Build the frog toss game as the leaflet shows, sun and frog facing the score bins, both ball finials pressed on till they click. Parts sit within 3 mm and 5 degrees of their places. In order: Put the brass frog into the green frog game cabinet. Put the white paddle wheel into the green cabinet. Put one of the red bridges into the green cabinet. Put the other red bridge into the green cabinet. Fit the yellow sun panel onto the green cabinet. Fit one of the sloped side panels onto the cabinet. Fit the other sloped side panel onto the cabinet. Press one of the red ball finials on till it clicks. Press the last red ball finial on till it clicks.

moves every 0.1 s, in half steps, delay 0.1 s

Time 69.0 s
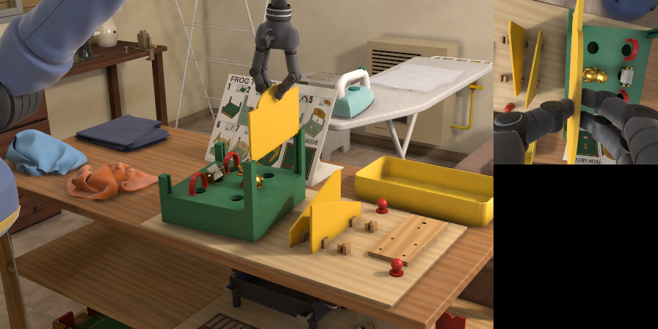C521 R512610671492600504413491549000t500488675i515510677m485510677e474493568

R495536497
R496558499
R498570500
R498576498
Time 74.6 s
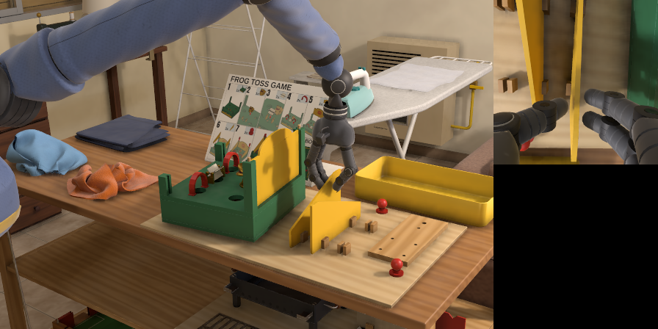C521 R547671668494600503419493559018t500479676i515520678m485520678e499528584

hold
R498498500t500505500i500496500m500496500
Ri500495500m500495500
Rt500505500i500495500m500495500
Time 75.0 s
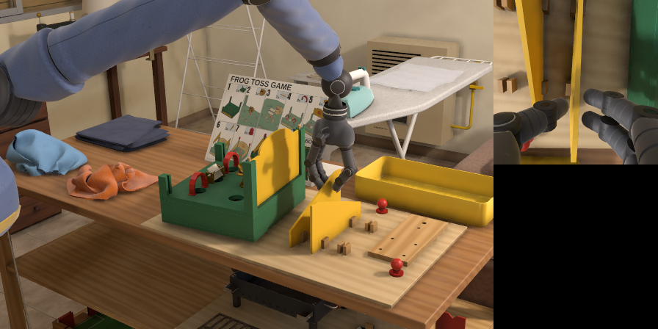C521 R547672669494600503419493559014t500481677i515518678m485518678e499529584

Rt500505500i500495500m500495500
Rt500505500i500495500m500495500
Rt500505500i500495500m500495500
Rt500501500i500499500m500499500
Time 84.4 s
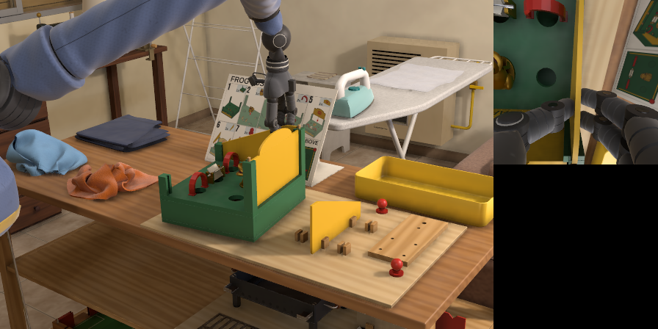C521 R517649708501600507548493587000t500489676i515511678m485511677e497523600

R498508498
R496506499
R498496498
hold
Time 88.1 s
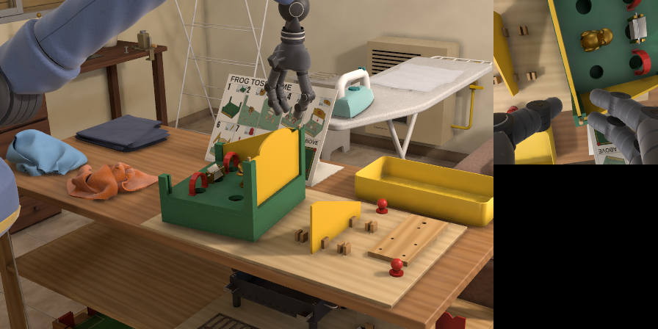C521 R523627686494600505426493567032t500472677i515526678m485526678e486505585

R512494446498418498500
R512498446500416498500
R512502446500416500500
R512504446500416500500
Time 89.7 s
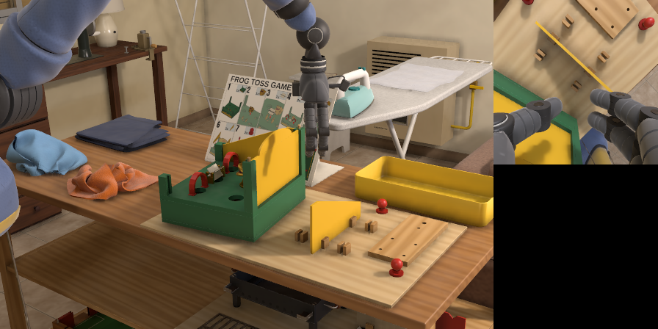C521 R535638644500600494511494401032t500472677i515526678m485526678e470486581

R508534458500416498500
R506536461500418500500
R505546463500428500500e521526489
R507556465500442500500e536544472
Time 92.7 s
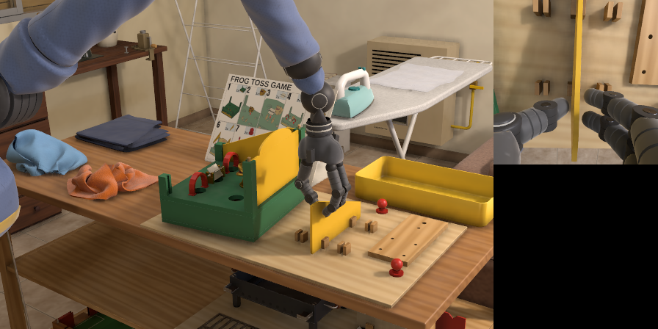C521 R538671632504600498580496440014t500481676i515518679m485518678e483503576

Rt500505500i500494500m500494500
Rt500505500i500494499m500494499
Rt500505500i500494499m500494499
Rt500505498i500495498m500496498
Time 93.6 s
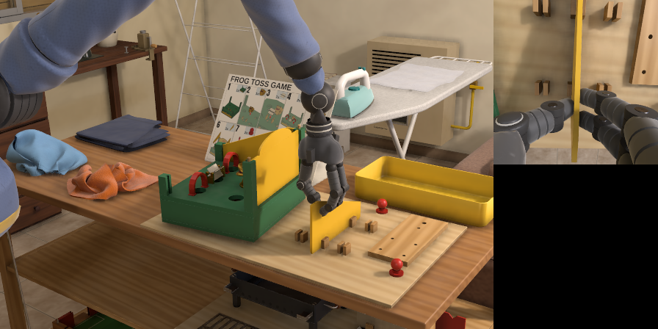C521 R538671632504600498580495440000t500488676i515510678m485511678e483503576

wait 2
R498480498
R498460498
R494436499500504500500
R490422501500514500500
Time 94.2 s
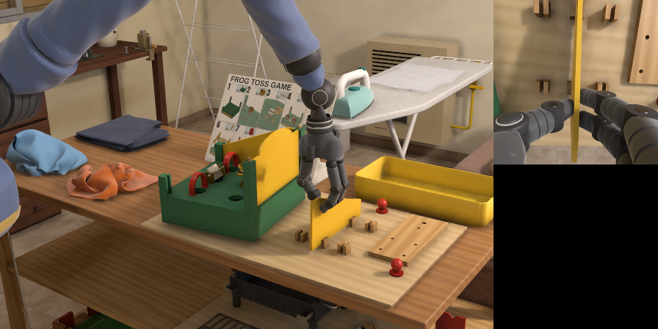C521 R539667632504600498580495440000t500488676i515510678m485510678e482500575

R484420502500538500500
R480430503500564502500
R480442503500580502500
R480450505500586502500
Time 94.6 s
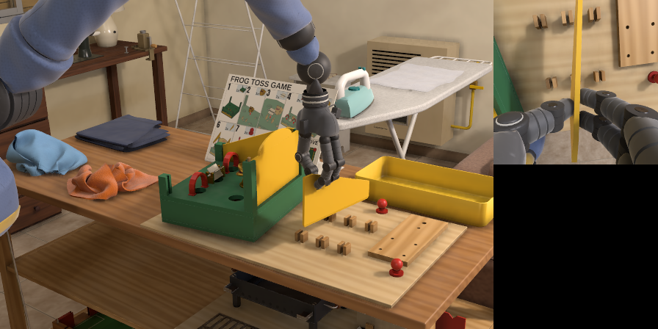C521 R536652633503600497562496422000t500488676i515510678m485510678e475493570

R479452505498586502500
R477454505498586502500
R477452505498586500500
R475454506498584500500
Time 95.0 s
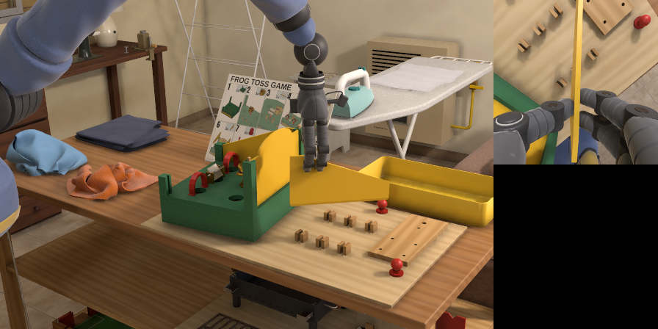C521 R532643634500600496505496400000t500488676i515510678m485510678e474493563

R475454506500584500500
R473456506500586502500
R470454504498586502500
R471456506498586502500e503510477
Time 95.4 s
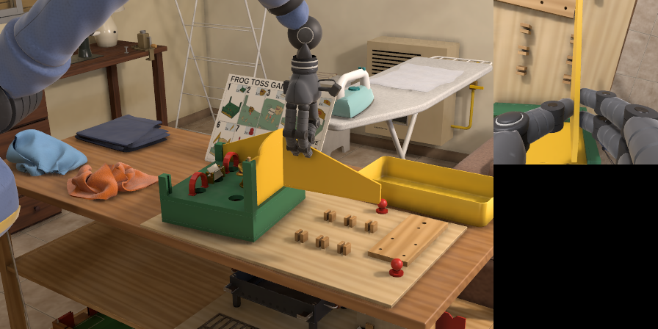C521 R527634635497600497446495416000t500488676i515510678m485510678e473495555

R469458507498586500500
R469458507498586500500
R467458507498584502500
R467458507500584502500
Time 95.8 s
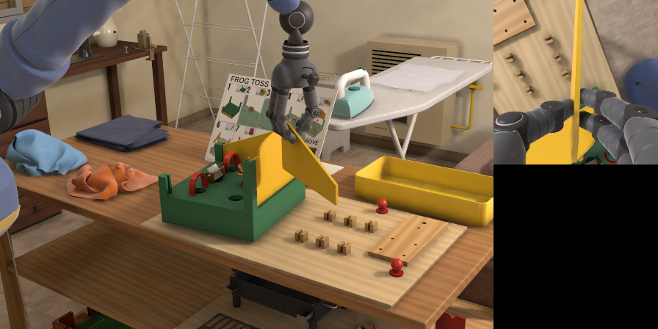C521 R521625637495600498407495464000t500488676i515510678m485510678e472497548

R467460507500586500500
R465462507498586502500
R463462509498586502500
R461464510498584502500e501514482
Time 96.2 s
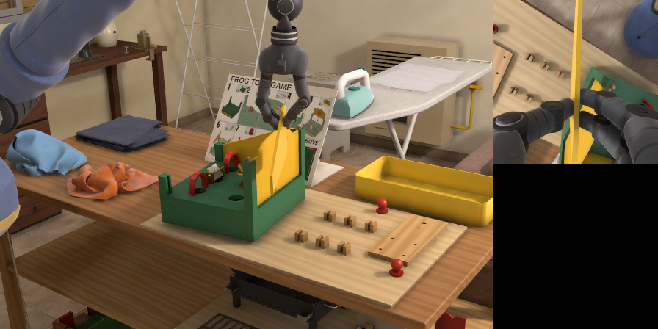C521 R514617638495600502403494525000t500488676i515510678m485510678e471501541

R459466508498584502500
R459466508498586502500
R457470510498586502500
R455472511498586500500
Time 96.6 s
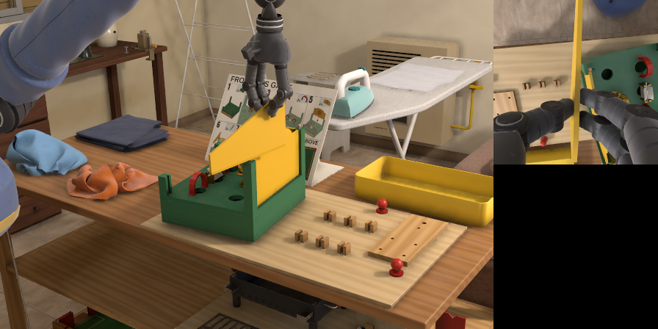C521 R506611641496600504436494576000t500488676i515510678m485510678e471503536

R453478511498586500500
R451482511500584502500e507516491
R449490513500582502500e499504496
R449498513500580502500e483476507
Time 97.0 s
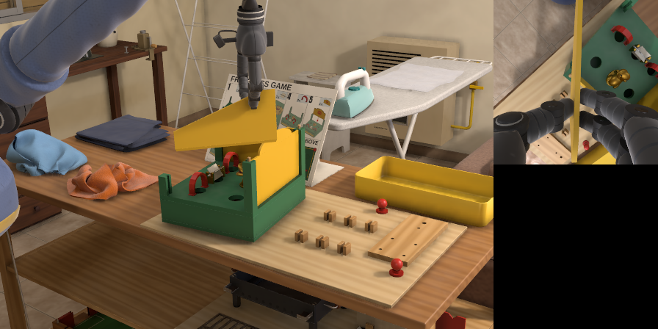C521 R497607643499600505492495600000t500488676i515510678m485510678e471506533

R447512514500570502500e474458516
R441526515500560502500e484468516
R451532511500540502500e504496512
R467530507e515516504
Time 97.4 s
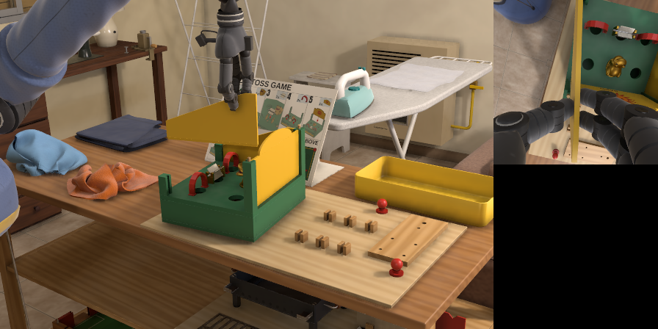C521 R487609646501600504542496591000t500488676i515510678m485510678e467499537

R484518502e514516498
hold
hold
hold
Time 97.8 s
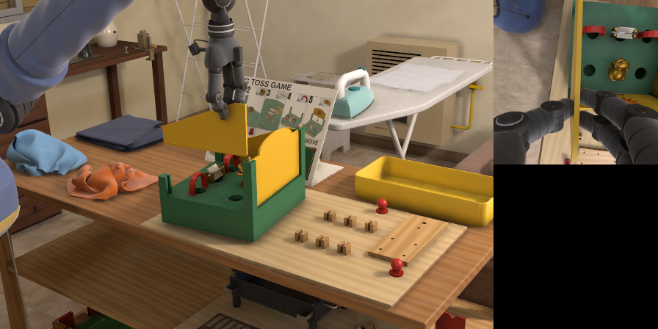C521 R483614647501600504549496587000t500488676i515510678m485510678e469500538

hold
hold
R496500499502500500500
R494502499
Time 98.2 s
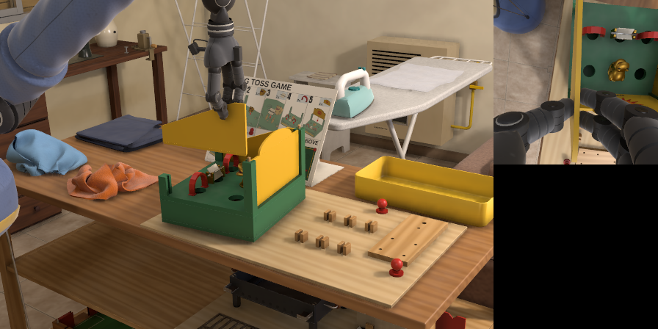C521 R483614648501600504549496587000t500488676i515510678m485510678e469501537

R494504499504500499500
R494502501
R496500501502500498500
R496498499
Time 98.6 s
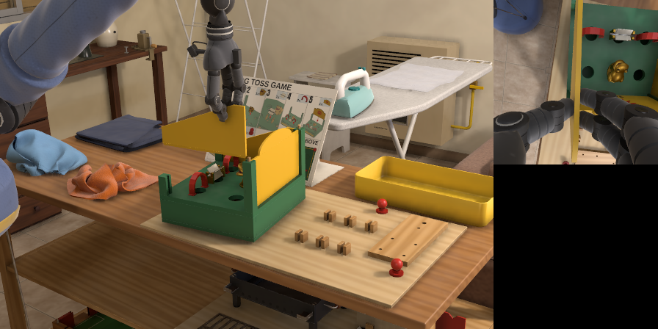C521 R482615648501600506549494587000t500488676i515510678m485510678e470502536

hold
hold
hold
hold
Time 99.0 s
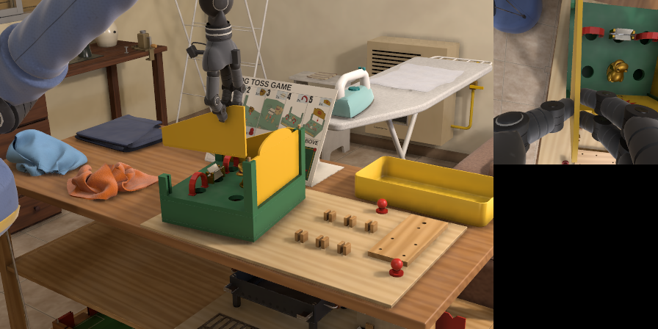C521 R482616648502600506549494587000t500488676i515510678m485510678e470502536

R498498498
R496502501
R496504501
R498504498
R498506498
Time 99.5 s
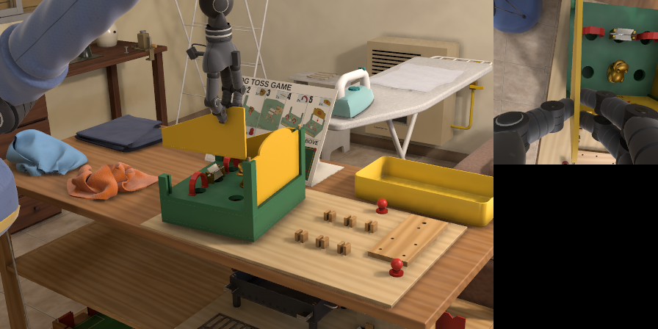C521 R482617648502600506549494587000t500488676i515510678m485510678e470503536

R496506499
R496506499
R498506498
R498506498
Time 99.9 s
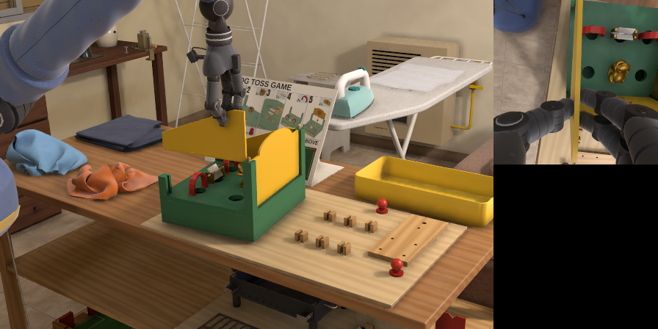C521 R482619648502600506549494587000t500488676i515510678m485510678e471504536

R496506499
R496504499
hold
hold
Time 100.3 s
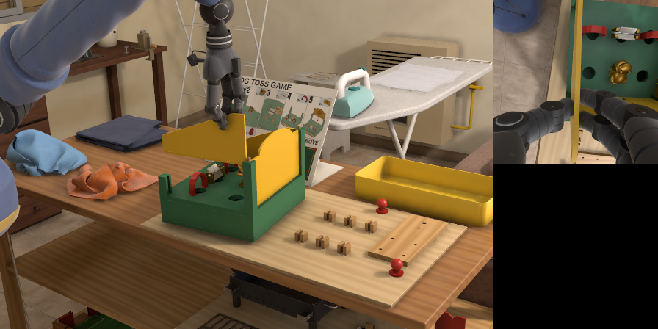C521 R482621648502600506549494587000t500488676i515510678m485510678e472505537

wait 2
R498514498
R498534498
R498552498
R500556498
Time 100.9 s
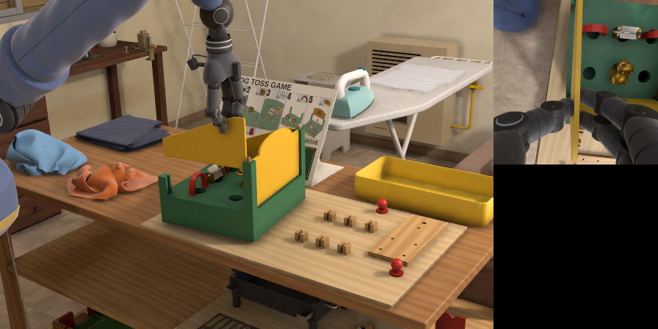C521 R482624648502600506548494587000t500488676i515510678m485510678e474507537

R498548498
R496532499
R496514499502502500500
hold
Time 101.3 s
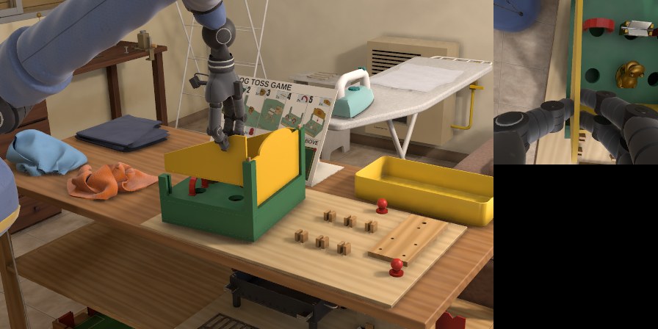C521 R482635648501600506549494587000t500488676i515510678m485510678e479512539

R498496498500500500500
hold
hold
R498498498
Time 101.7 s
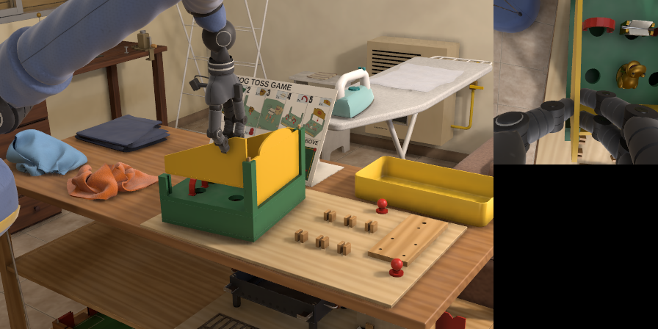C521 R482635648501600506549494587000t500488676i515510678m485510678e479513539

R498502498
R500504498
R500508498
R500508498
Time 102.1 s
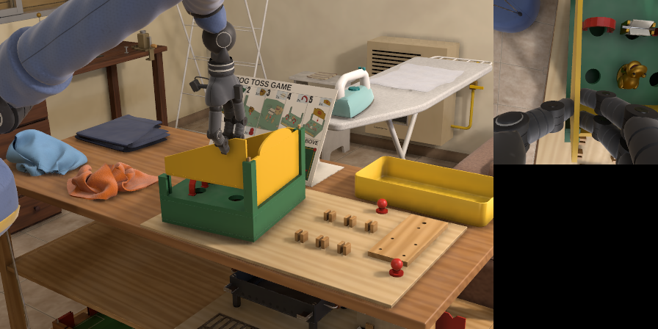C521 R482636648501600506549494587000t500488676i515510678m485510678e480513539

R500510498
R500510498e503502504
R498494498e500502498
hold
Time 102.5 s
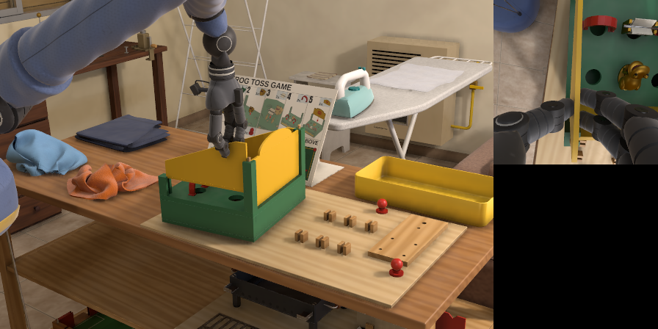C521 R482639648501600506549494587000t500488676i515510678m485510678e480514540

hold
hold
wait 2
R498490498
R498484498
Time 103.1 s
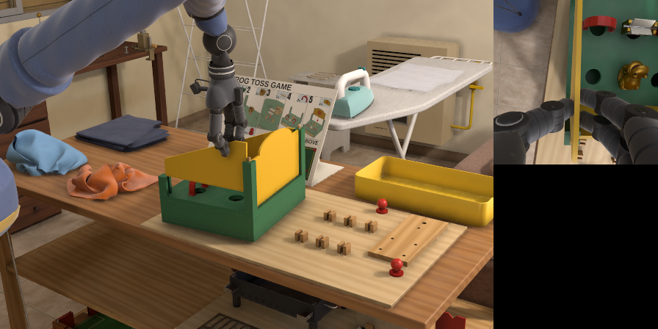C521 R482637648501600506549494587000t500488676i515510678m485510678e480514539

R498484498
hold
hold
hold
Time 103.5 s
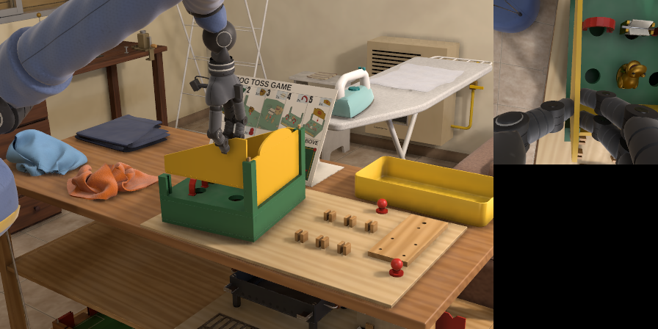C521 R482636648501600506549494587000t500488676i515510678m485510678e479513539

R498498498
R499502496
R499504496
R499508496
R500510498
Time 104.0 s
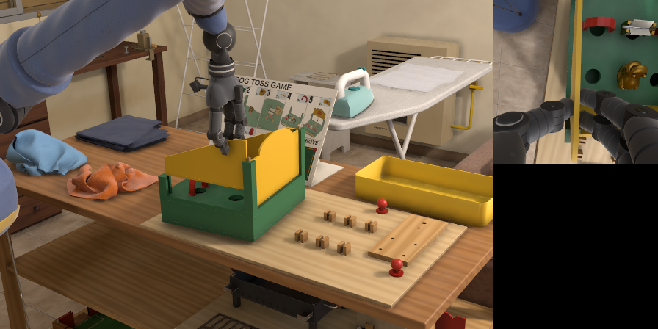C521 R482636648501600506549494587000t500488676i515510678m485510678e480514539

R498498498
R500492498
hold
hold
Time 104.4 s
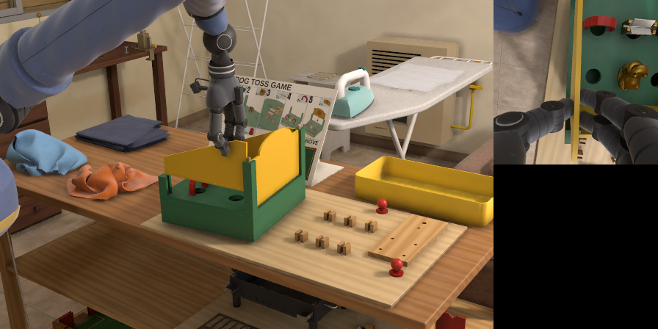C521 R482637648501600506549494587000t500488676i515510678m485510678e480514539

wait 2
R500494498
R498488498
R498484498
R498486498
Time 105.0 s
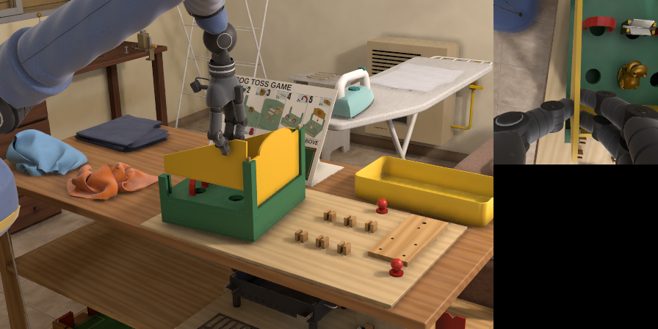C521 R482636648501600507549494587000t500488676i515510678m485511678e480514539

hold
hold
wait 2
R500498498500502498500
R500500498
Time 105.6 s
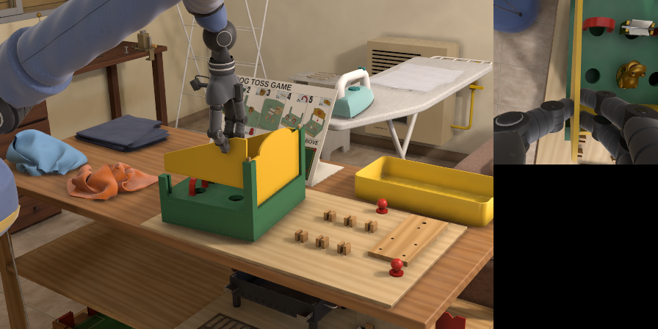C521 R483635648501600507549494587000t500488676i515510678m485510678e479513539

R499502496
R501506496
R498496498500500500500
R500494498
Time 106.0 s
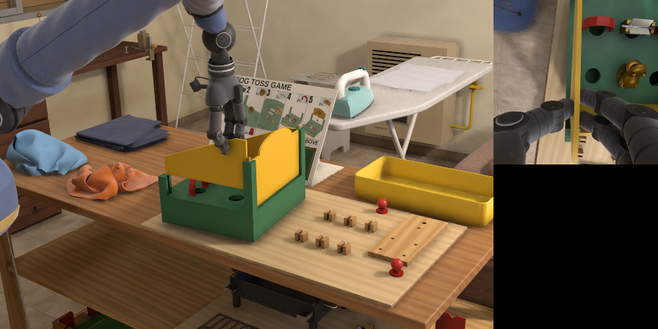C521 R482636648502600507550494587000t500488676i515510678m485511678e480514539

hold
R500496498500500498500
hold
hold
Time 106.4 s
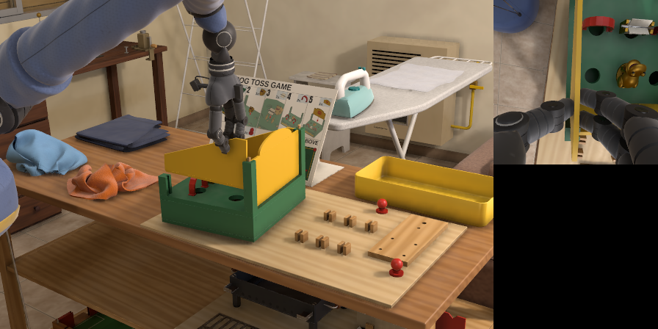C521 R483636648502600507550493587000t500488676i515510678m485510678e479513539

R500490498
R498484498
R498486498
hold
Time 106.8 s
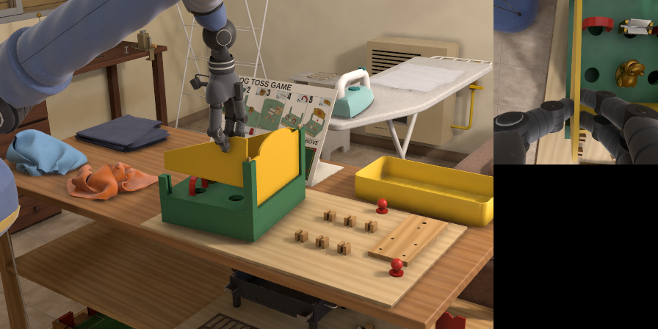C521 R483634648502600507550493587000t500488676i515510678m485511678e479513538

hold
hold
R496498499
R496500501
R494500501
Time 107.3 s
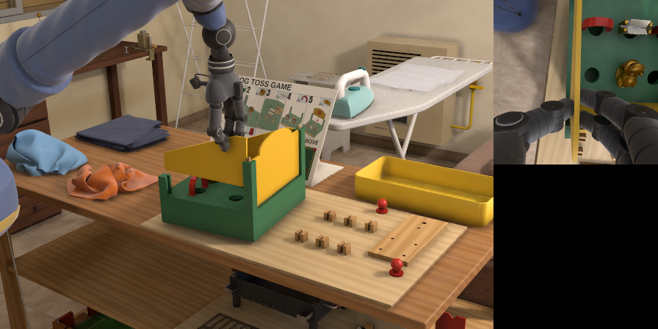C521 R482634648502600507550493587000t500488676i515510678m485511678e479513538

R494500501
hold
hold
hold
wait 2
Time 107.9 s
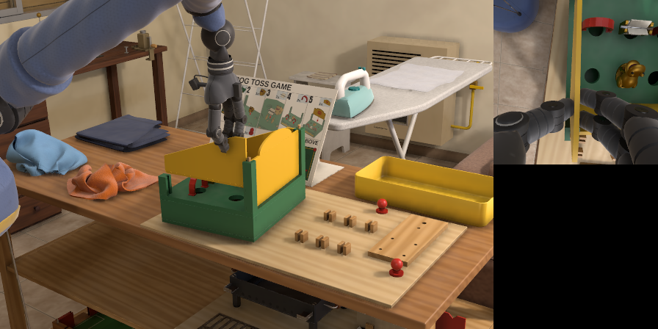C521 R482635648502600506550493587000t500488676i515510678m485510678e479513539

R498500498
R496506499
R496508499500498498500t500526485i500479490m500478489
R498508498
R498508498500500500500
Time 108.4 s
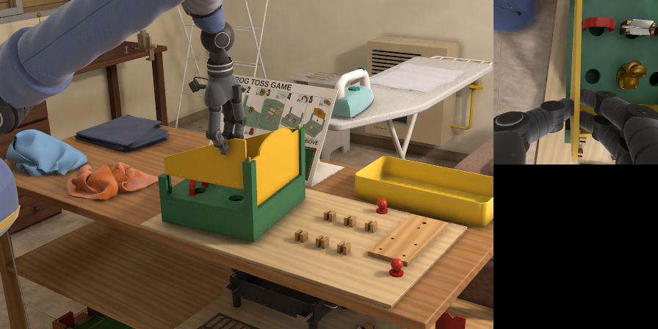C521 R482636648503600506549493587000t500488676i515510678m485510678e480514540

R496508499
R496508499
R498508498
R498508500
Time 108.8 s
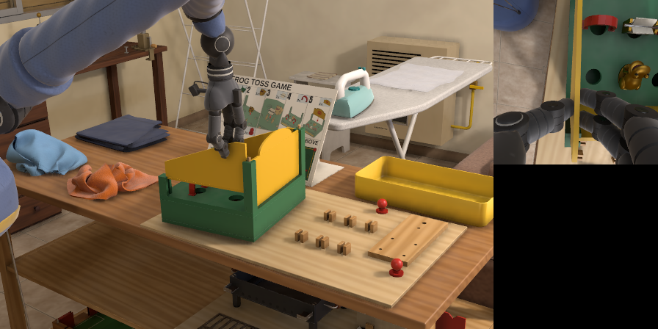C521 R482639648503600506549493587000t500488676i515510678m485510678e481515540

R498508500
R496508499
R496508499
R496508499
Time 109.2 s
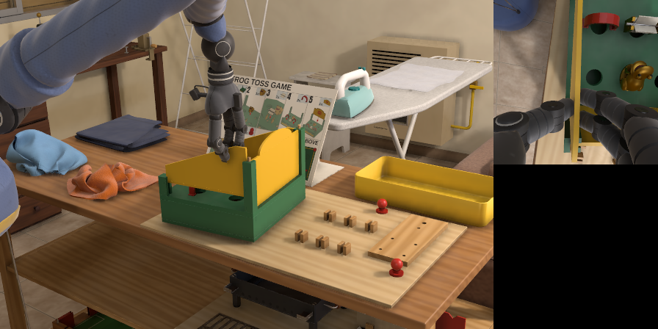C521 R482641648502600506549494587000t500488676i515510678m485510678e482516541

R498508498
R498508498
R498508498
R496508499
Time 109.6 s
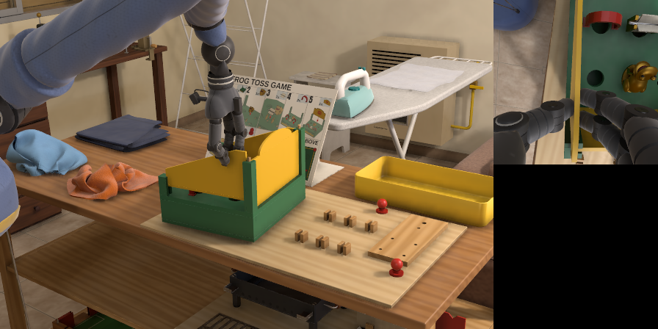C521 R482644648503600506549493587000t500488676i515510678m485510678e483518541

R496508501
R498508500
R498508498
R498508498
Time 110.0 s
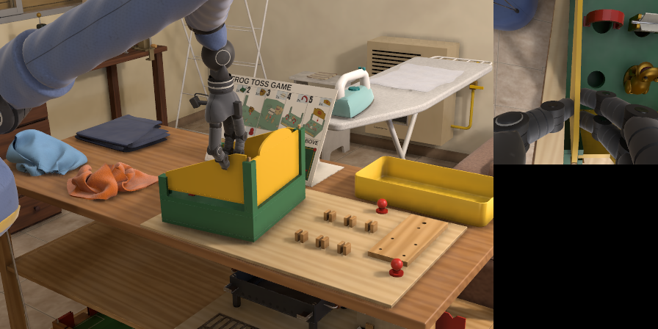C521 R482646648502600506549493587000t500488676i515510678m485510678e484519542

R496506499
R496508499
R498508498
R498508500
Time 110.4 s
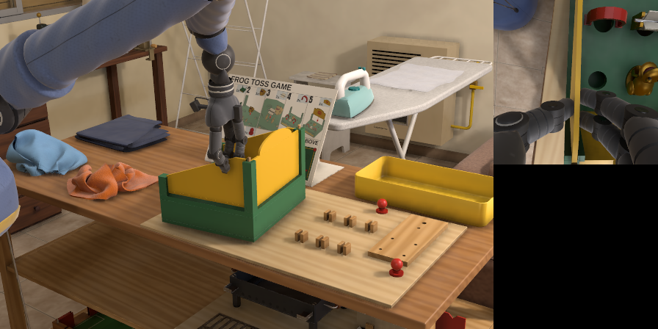C521 R482649648503600506549493587000t500488676i515510678m485510678e485521542

R496506501
R496504499
R498496498
hold
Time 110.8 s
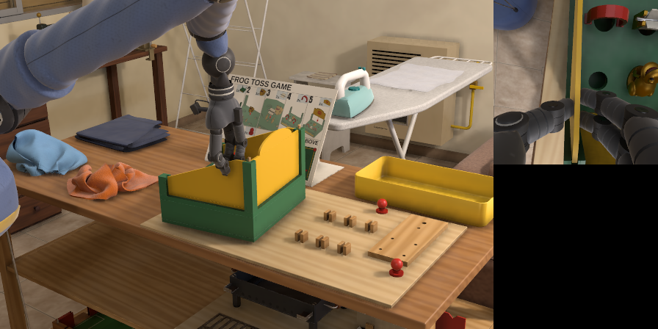C521 R482650648503600506549493587000t500489676i515510678m485510678e486521543

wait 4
Rt500514494i500489496m500488495
Rt500501500i500499500m500499500
Rt500499500i500501500m500501500
R496498499t500498500i500503500m500502500
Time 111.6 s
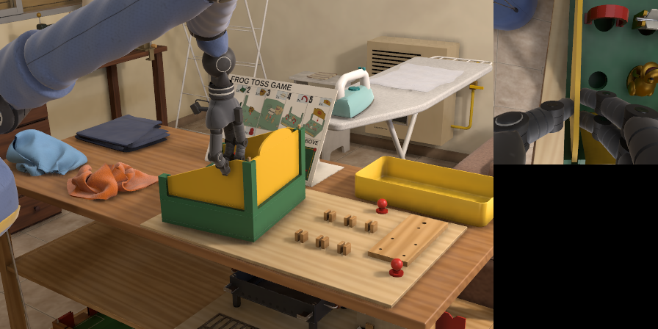C521 R482650648503600506549493587001t500487676i515511678m485511678e486521543

Rt500497499i500503499m500503499
Rt500492499i500508499m500509499
Rt500483500i500516500m500517500
Rt500481500i500519500m500519500
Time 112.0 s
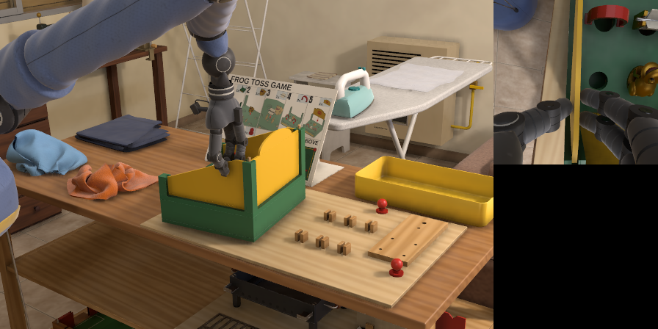C521 R482650648502600506549493587010t500483676i515515678m485515678e486521543

Rt500487500
Rt500494500m500507500
hold
hold
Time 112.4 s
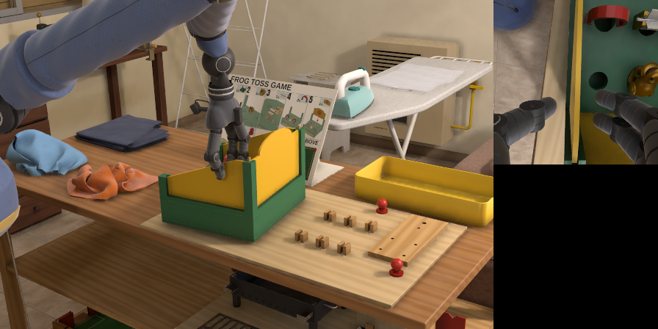C521 R482650648502600506549493587046t500465676i515533678m485533678e486521543

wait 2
R498488500
R498472500
R501452496500498500500
R511432490500496500500
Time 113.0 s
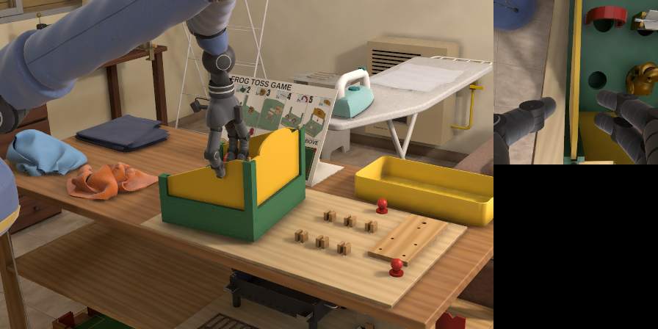C521 R482648648502600506549493587047t500465676i515534678m485534678e485520542

R535430479500488500500
R567444462498476500500
R592470448498464500500
R605500440498460500500e476484477
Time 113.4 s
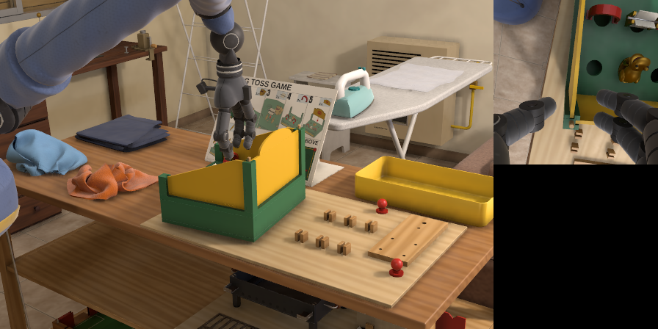C521 R490635644502600506541494591047t500465676i515534678m485534678e477513536

R606524438496458501500
R605538440496458499500
R601546443497458496500
R599550443497458496500
